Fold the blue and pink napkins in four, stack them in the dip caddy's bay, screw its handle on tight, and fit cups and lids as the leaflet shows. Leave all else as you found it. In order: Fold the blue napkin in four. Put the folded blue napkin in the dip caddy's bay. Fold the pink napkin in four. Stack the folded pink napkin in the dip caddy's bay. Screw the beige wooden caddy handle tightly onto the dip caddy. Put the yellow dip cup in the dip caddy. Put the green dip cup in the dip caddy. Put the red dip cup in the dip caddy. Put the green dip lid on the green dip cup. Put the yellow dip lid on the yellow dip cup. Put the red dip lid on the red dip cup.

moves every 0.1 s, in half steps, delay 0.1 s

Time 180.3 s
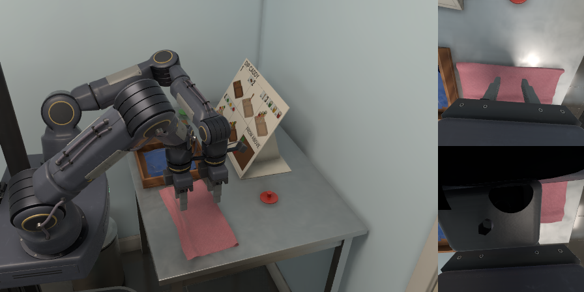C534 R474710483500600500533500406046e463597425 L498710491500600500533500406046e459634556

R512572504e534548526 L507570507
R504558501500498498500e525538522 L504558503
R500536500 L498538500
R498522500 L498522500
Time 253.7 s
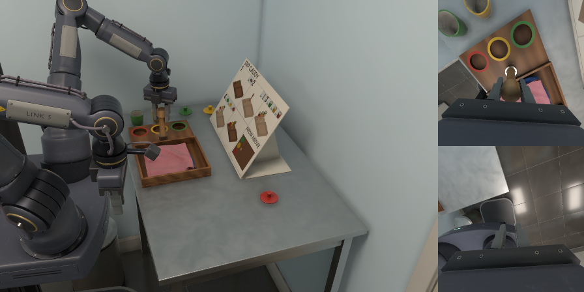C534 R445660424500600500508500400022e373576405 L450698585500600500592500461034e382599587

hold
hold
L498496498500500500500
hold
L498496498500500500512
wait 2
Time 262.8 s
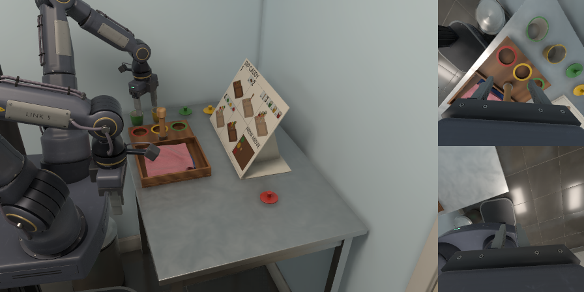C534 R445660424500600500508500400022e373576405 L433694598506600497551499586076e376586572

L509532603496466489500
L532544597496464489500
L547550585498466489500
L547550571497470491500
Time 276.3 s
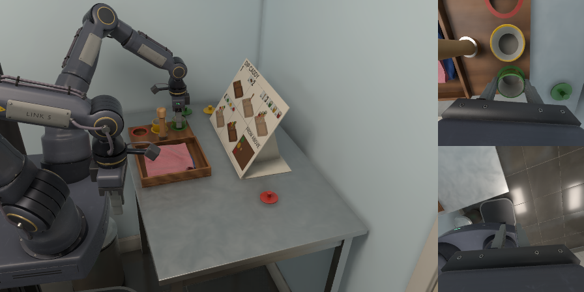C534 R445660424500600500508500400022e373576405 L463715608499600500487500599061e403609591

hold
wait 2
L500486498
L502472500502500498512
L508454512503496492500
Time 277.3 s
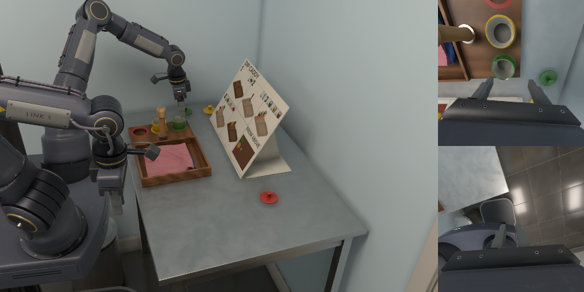C534 R445660424500600500508500400022e373576405 L467703616513599503481499598076e399604589

L554484611513484449500e466538533
L563492610515484448500e476552536
L568498601515486450500e488562536
L577504586514490456500e502572537
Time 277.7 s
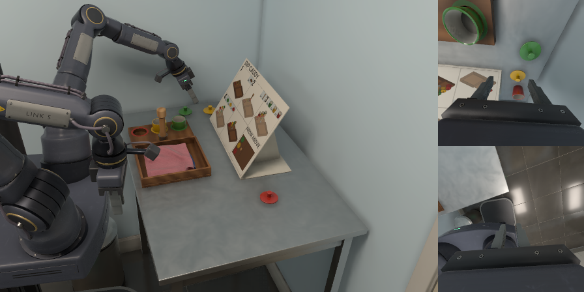C534 R445660424500600500508500400022e373576405 L479701639544589514470499595076e393611595

L581506570513492462500e514578535
L588510553512496467500
L591516540510500475500
L590516529507502481500
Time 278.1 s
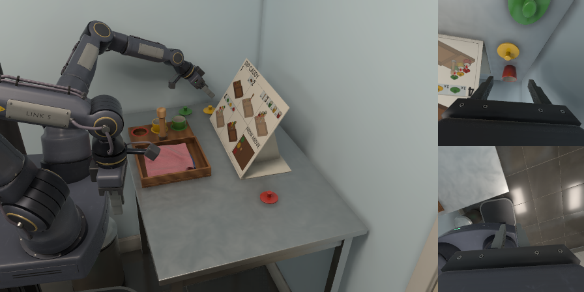C534 R445660424500600500508500400022e373576405 L496703653564573523466500594076e395626602

L587516525506502487500
L580514520504500490500
L570512516503500494500
L551508511
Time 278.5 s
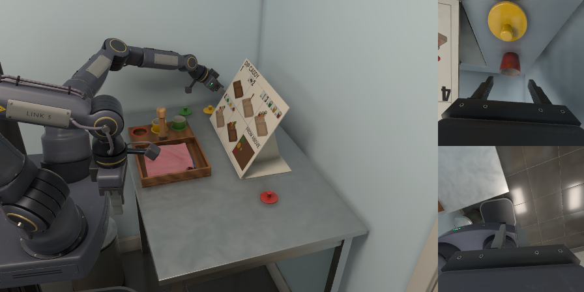C534 R445660424500600500508500400022e373576405 L513706659570567525466500594076e408642603

L536504506
L516500501
L504498499
hold
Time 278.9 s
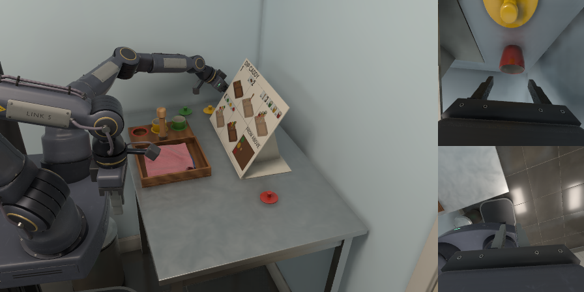C534 R445660424500600500508500400022e373576405 L519707661571566525467500594076e417649601

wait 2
L498506498500500498500
L498516498
L498530498
L500536498
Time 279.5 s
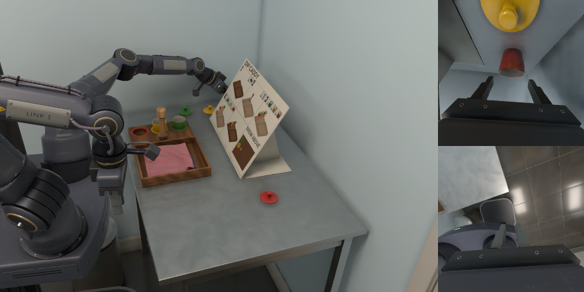C534 R445660424500600500508500400022e373576405 L519710661571566525467500594076e416650601

L501534496
L500522498500498500500
L498508498
hold
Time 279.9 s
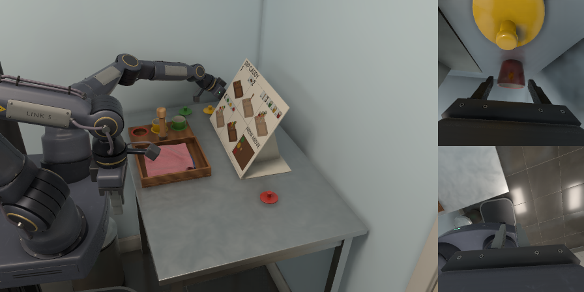C534 R445660424500600500508500400022e373576405 L519716661571566526466500594076e418655600

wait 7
L498496498500500500472
hold
hold
hold
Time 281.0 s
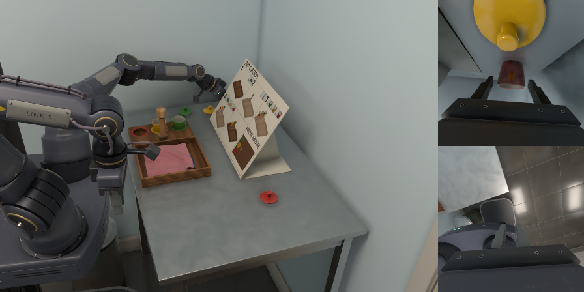C534 R445660424500600500508500400022e373576405 L519716661571566526466500594070e418655600

hold
hold
hold
L498498498500500500492e504490499
Re498500500 Le513480494
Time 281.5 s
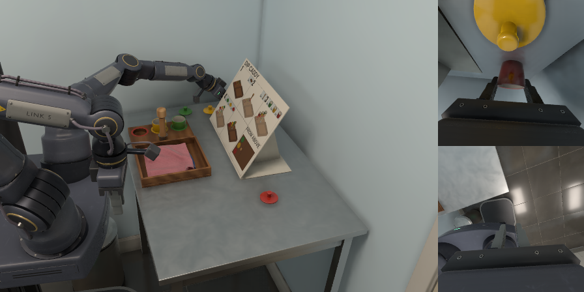C534 R445660424500600500508500400022e373576405 L519716661571566526466500594054e418655600

Re500500500 Le518476491
Le518480491
Le518482491
Le520478487
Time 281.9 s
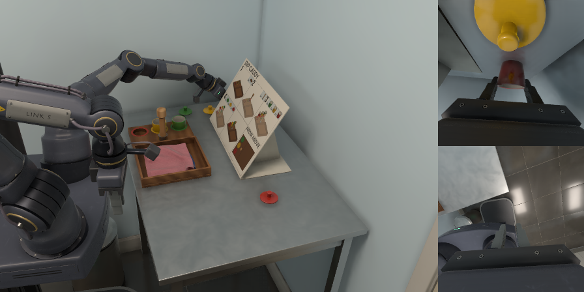C534 R445660424500600500508500400022e373576405 L519716660571566526466500594054e421651599

Le520480487
Le522484488
Le518486487
Le525488486
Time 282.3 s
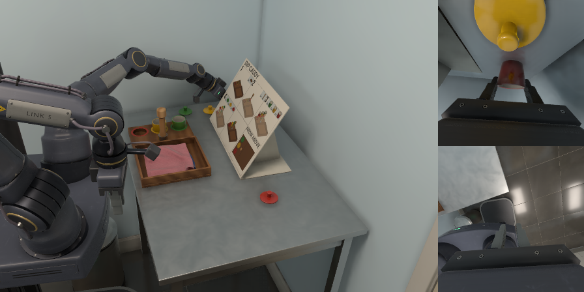C534 R445660424500600500508500400022e373576405 L519716660571566526466500594054e425647596

Le525488484
Le523490484
Le523492484
Le525494482
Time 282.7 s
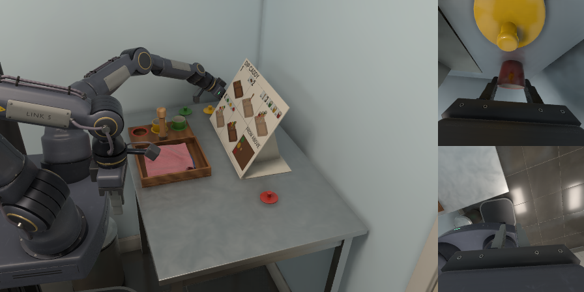C534 R445660424500600500508500400022e373576405 L519716661571566526466500594054e429644594

Le525496482
L496490497
L494478497e507480493
L488458498e497462495
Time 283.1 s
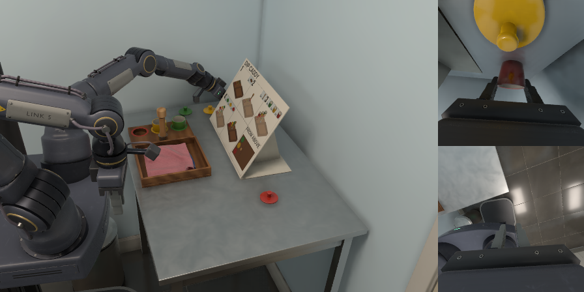C534 R445660424500600500508500400022e373576405 L519716660571566525466500594054e433643591

L481444495e487444496
L464440488e472426499
L444446481e457416501
L421456473e437410504
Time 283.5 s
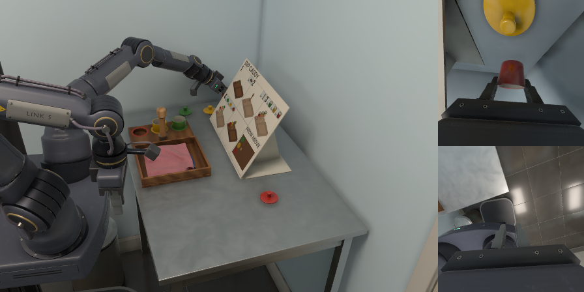C534 R445660424500600500508500400022e373576405 L515707660571566526466500594054e430632590

L408468466500502500500e422418507
L397478458e408426507
L389482451500504500500e400432503
L382486440498506500500e393438498
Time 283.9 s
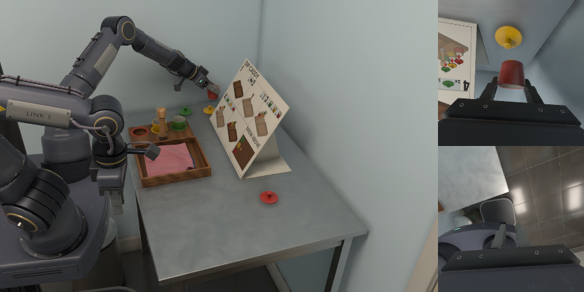C534 R445660424500600500508500400022e373576405 L498700653571566526466500594054e415614591

L379488435498508500500e394444492
L380492431500508500500e399450485
L380492427500508500500e409454475
L381492421500510500500e423454465
